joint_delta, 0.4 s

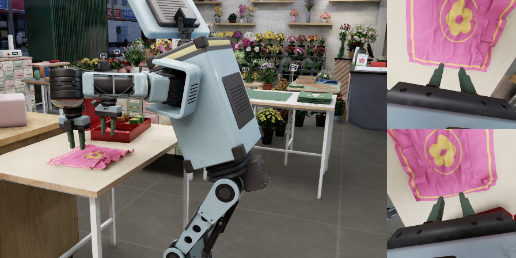R joints 98 11 -82 94 77 -90 -12, 451 36 82, 0 11 -99, 100 5 1, 36. L joints 122 56 -111 115 92 -73 -30, 438 263 83, -2 -7 -100, -100 -5 2, 36. Torso joints 444. Base. Camera -511 1417 525, 36 -90 -25, -93 -37 2

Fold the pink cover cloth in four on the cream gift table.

R485501490488486515483500 L480502494494477519502500 B500500500
